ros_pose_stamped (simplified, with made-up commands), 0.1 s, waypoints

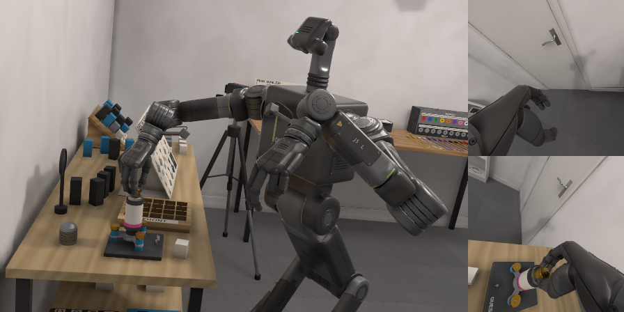R 489 -154 181, 0 0 -100, 90 44 0, 17, tips 15 29 124, 23 61 126, 5 61 125, -10 43 56, -22 42 51. L 452 327 329, 0 -1 -100, -98 -18 0, 45, tips 15 -17 124, 24 -76 125, 6 -77 125, -10 -40 66, -21 -39 59. Base. Camera 1133 1022 690, -62 -74 -27, -78 60 14
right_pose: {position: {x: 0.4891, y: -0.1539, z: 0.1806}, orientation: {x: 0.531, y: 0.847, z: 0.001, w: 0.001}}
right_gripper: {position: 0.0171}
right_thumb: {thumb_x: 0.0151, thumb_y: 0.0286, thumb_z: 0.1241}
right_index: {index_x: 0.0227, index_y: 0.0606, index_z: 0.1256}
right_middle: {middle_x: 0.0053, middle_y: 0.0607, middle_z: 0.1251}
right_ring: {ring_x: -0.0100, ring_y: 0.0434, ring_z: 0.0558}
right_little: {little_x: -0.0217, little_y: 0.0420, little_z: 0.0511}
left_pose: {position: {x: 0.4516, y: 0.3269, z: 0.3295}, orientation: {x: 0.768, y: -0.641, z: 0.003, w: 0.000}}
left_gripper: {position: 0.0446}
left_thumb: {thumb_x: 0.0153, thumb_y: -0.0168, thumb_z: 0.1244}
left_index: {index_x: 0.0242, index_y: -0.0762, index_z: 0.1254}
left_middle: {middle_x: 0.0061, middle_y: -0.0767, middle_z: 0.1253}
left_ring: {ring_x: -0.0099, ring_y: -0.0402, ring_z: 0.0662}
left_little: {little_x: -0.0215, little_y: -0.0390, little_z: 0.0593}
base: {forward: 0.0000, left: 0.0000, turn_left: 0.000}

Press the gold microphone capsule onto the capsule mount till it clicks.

right_pose: {position: {x: 0.4870, y: -0.1546, z: 0.1656}, orientation: {x: 0.536, y: 0.844, z: 0.001, w: 0.001}}
right_gripper: {position: 0.0025}
right_thumb: {thumb_x: 0.0181, thumb_y: 0.0588, thumb_z: 0.1120}
right_index: {index_x: 0.0207, index_y: 0.0446, index_z: 0.1196}
right_middle: {middle_x: 0.0054, middle_y: 0.0470, middle_z: 0.1181}
right_ring: {ring_x: -0.0101, ring_y: 0.0429, ring_z: 0.0558}
right_little: {little_x: -0.0214, little_y: 0.0415, little_z: 0.0508}
left_pose: {position: {x: 0.4508, y: 0.3268, z: 0.3298}, orientation: {x: 0.768, y: -0.641, z: 0.001, w: 0.000}}
left_gripper: {position: 0.0450}
left_thumb: {thumb_x: 0.0154, thumb_y: -0.0169, thumb_z: 0.1244}
left_middle: {middle_x: 0.0061, middle_y: -0.0774, middle_z: 0.1251}
left_ring: {ring_x: -0.0100, ring_y: -0.0405, ring_z: 0.0647}
left_little: {little_x: -0.0210, little_y: -0.0391, little_z: 0.0591}
base: {forward: 0.0001, left: 0.0002, turn_left: 0.001}
